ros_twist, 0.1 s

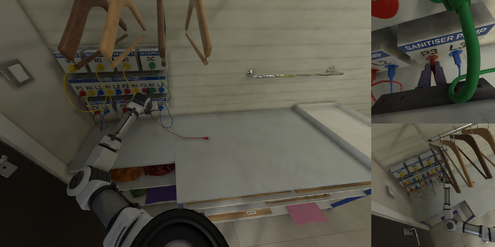R 931 143 142, 70 0 -71, 0 -100 0, 12. Base. Camera 252 -9 608, 74 -8 -67, -11 -99 0

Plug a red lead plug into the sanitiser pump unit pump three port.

twist: {linear: {x: 0.039, y: -0.003, z: 0.001}, angular: {x: 0.00, y: 0.00, z: 0.00}}
gripper: {position: 0.000}
cmd_vel: {linear: {x: 0.000, y: 0.000}, angular: {z: 0.00}}
